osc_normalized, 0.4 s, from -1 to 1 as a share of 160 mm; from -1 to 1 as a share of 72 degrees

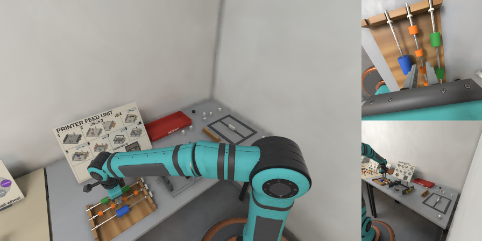R 615 246 59, 0 0 -100, 96 -28 0, 22. Camera 143 375 793, 51 -61 -61, -78 -63 -1

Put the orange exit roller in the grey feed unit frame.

[-0.003, -0.002, -0.061, 0.000, 0.000, 0.000, 0.60]
